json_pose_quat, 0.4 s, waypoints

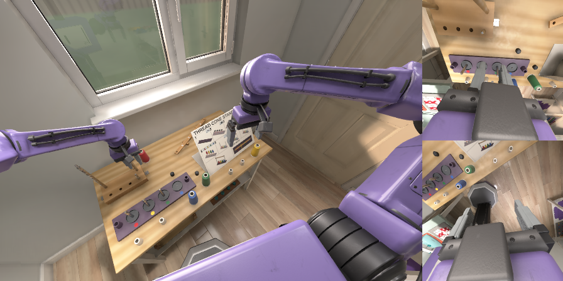R 390 -231 429, 0 0 -100, 0 -100 0, 94. L 558 198 227, -1 0 -100, 22 -98 0, 32. Base. Camera 124 -25 782, 62 -20 -76, -31 -95 0
{"right": {"position": [0.390, -0.231, 0.429], "rotation": [0.000, 1.000, -0.001, 0.000], "gripper": 0.094}, "left": {"position": [0.558, 0.198, 0.227], "rotation": [0.001, 0.994, 0.112, -0.003], "gripper": 0.032}, "base": [0.000, 0.000, 0.000]}

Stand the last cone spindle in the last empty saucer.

{"left": {"position": [0.588, 0.240, 0.151], "rotation": [0.001, 0.934, 0.357, 0.002]}, "base": [0.000, 0.000, -0.001]}
